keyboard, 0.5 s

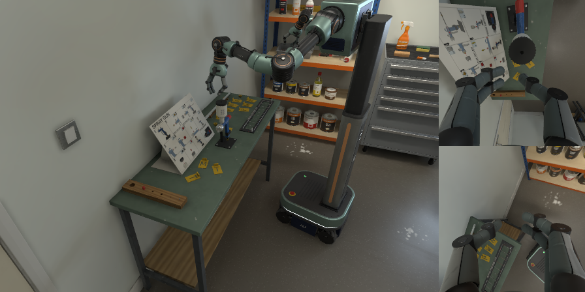R 485 609 2177, -29 86 42, 95 29 5, 33, tips 0 -26 145, 12 25 147, -12 24 147. L -38 611 1370, -15 99 -7, 83 9 -56, 23, tips 0 20 145, 12 -20 146, -12 -20 146. Base. Camera 979, -2 57 82, 100 3 0

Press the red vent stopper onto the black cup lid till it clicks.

R> d1 f1 w2 L> d1 r1 w2 z2 thumb 0 7 2 index 0 -3 1 middle 0 -4 1 B -1 15 -0.3
